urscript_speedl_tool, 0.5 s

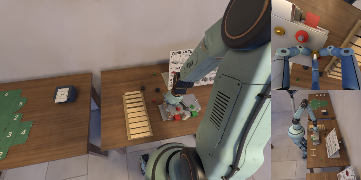R 216 643 314, 0 100 -1, -100 0 -1, 24, tips 0 -22 132, 17 9 131, -17 8 131. Base. Head -10 56. Camera 754, 0 83 56, 100 0 0

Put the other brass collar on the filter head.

speedl(in_tool([-0.002, -0.002, -0.048, 0.00, 0.00, 0.00]), a=5)
rq_move(194)
set_thumb([0.000, -0.007, 0.002])
set_index([0.009, 0.004, 0.002])
set_middle([-0.009, 0.007, 0.002])
set_base([0.000, 0.000, 0.000])
set_head([0.00, 0.00])
